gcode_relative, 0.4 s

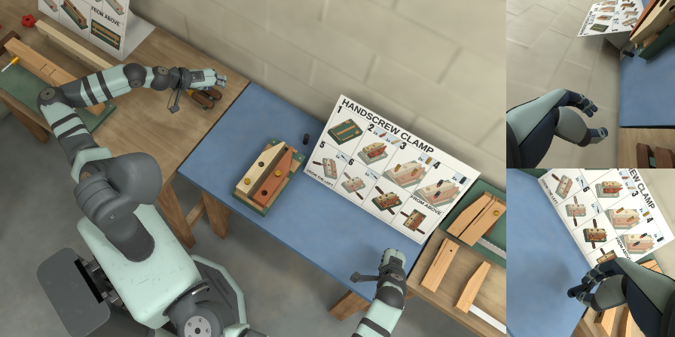R 553 -347 935, 4 -3 -100, 89 46 2, 12, tips 13 26 104, 20 51 105, 5 51 105, -8 35 49. L 503 382 1000, 47 10 -88, -78 51 -36, 30, tips 13 -18 104, 20 -60 105, 6 -61 106, -8 -34 55. Base. Camera 96 -344 2215, 25 32 -91, 80 -61 0

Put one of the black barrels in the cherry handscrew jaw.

T1 G91 G1 X-19.4 Y53.2 Z18.3 A-5.2 B-4.7 C14.5 S0.0
T2 G91 G1 X0.0 Y0.0 Z0.0 A0.0 B0.0 C0.0 S30.3
